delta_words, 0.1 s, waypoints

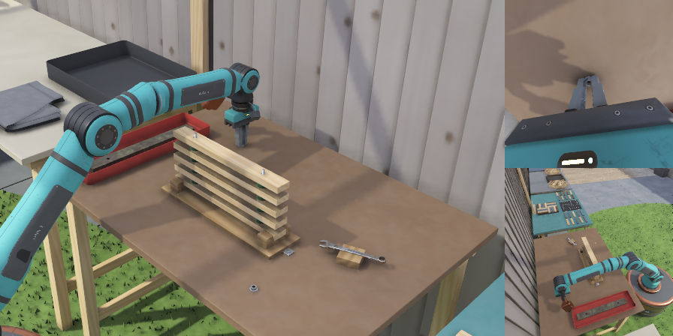R -5 1036 1908, 0 100 0, -72 0 -69, 12. Camera 1052, 2 51 86, 100 -3 0

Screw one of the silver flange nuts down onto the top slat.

R left 1 up 27 tipaway 0 close 6
